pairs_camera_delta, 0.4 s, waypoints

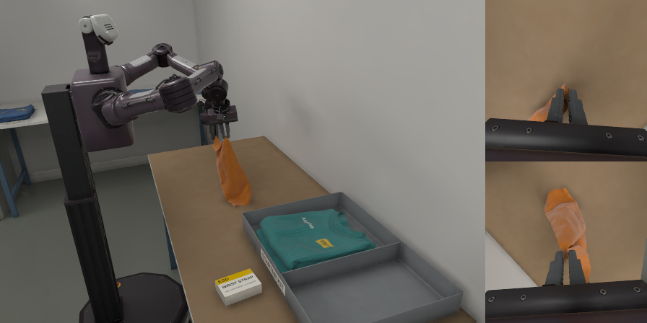R -68 -107 1571, 10 75 65, -99 14 -1, 8. L -132 -117 1829, 5 92 40, 76 -29 58, 7. Base. Camera 1645, -5 -91 -40

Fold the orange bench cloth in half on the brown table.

R: position x=-16 y=-15 z=-14 rotation rx=+2.8 ry=+3.6 rz=+3.4 grip=-4 | L: position x=-28 y=-48 z=-12 rotation rx=-0.1 ry=-3.1 rz=-1.5 grip=+1 | base forward=+0 left=+0 turn_left=+0.0
